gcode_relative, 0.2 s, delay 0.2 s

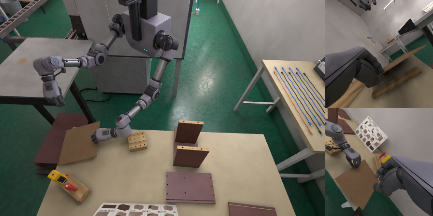R 708 -58 1094, 2 3 -100, 54 84 3, 16, tips 15 31 124, 22 63 125, 5 62 125, -11 40 66, -27 37 60. L 699 127 847, 42 -43 -80, -56 56 -60, 5, tips 15 -34 123, 21 -53 124, 5 -55 125, -11 -53 121, -29 -52 109. Base. Camera 859 760 1855, -50 -35 -79, -60 80 3

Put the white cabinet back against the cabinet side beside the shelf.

T2 G91 G1 X6.9 Y-6.9 Z22.9 A0.0 B0.0 C0.0 S0.0
T2 M100 (little) 0.3 1.0 0.0
